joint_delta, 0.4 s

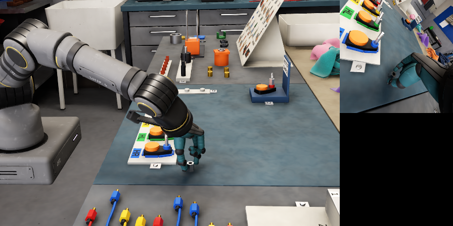R joints 54 51 33 65 13 67 -90, 532 -207 19, 0 0 -100, 60 80 0, 14, tips 13 21 104, 13 59 106, 5 36 62. Torso joints 470. Base. Camera 574 -1055 469, -9 93 -37, 100 8 -4

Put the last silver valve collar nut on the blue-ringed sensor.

R500500500501500498500493t500504501i500494500m500500499 B500500500
